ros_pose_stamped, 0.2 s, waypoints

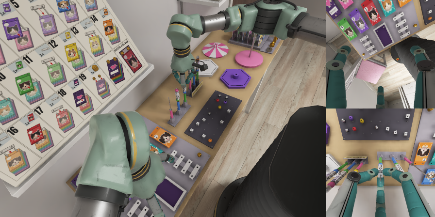R 596 -141 166, 0 0 -100, 50 87 0, 11, tips 0 -14 146, 12 7 147, -11 6 146. L 421 270 257, 0 0 -100, 0 -100 0, 142, tips 0 82 147, 71 -41 147, -71 -41 147. Camera 282 303 699, 45 -42 -79, -79 -59 -14
right_pose: {position: {x: 0.5962, y: -0.1413, z: 0.1659}, orientation: {x: 0.259, y: 0.966, z: -0.001, w: 0.000}}
right_gripper: {position: 0.0109}
right_thumb: {thumb_x: 0.0000, thumb_y: -0.0140, thumb_z: 0.1464}
right_index: {index_x: 0.0120, index_y: 0.0068, index_z: 0.1465}
right_middle: {middle_x: -0.0110, middle_y: 0.0061, middle_z: 0.1461}
left_pose: {position: {x: 0.4206, y: 0.2699, z: 0.2569}, orientation: {x: 1.000, y: 0.000, z: -0.001, w: 0.000}}
left_gripper: {position: 0.1421}
left_thumb: {thumb_x: 0.0000, thumb_y: 0.0820, thumb_z: 0.1466}
left_index: {index_x: 0.0711, index_y: -0.0410, index_z: 0.1465}
left_middle: {middle_x: -0.0711, middle_y: -0.0410, middle_z: 0.1465}

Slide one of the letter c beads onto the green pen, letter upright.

right_pose: {position: {x: 0.5965, y: -0.1415, z: 0.1639}, orientation: {x: 0.259, y: 0.966, z: -0.001, w: 0.001}}
right_gripper: {position: 0.0000}
right_thumb: {thumb_x: 0.0000, thumb_y: -0.0107, thumb_z: 0.1445}
right_index: {index_x: 0.0075, index_y: 0.0033, index_z: 0.1443}
right_middle: {middle_x: -0.0077, middle_y: 0.0041, middle_z: 0.1443}
